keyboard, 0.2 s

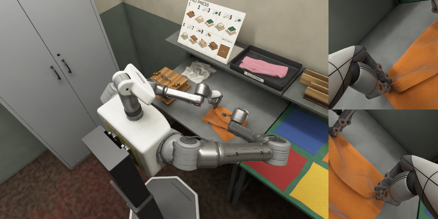R 318 1227 872, 0 100 0, 53 0 85, 0, tips 17 41 135, 27 53 135, 6 51 134, -11 46 60. L 197 1231 1036, 0 100 0, -88 0 -47, 0, tips 16 -38 135, 26 -49 134, 8 -51 135, -11 -46 60. Base. Camera 2050, -10 76 64, 99 14 0

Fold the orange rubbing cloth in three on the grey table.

R> d2 f9 w2 L> d3 f8 w3
